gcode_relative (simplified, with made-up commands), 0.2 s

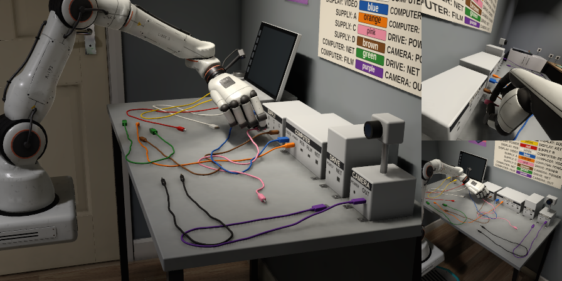R 709 24 831, 40 -17 -90, 5 -98 20, 0, tips 26 53 154, 27 80 156, 9 65 89, -15 62 79, -32 60 72. Base. Camera 186 -1503 1327, 23 92 -31, 97 -24 -1

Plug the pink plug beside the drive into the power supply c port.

G91 G1 X3.3 Y0.0 Z-0.3 A0.0 B-0.2 C-0.1 S0.5
M100 (thumb) 0.2 3.1 -1.6
M100 (index) 0.9 -3.1 -2.1
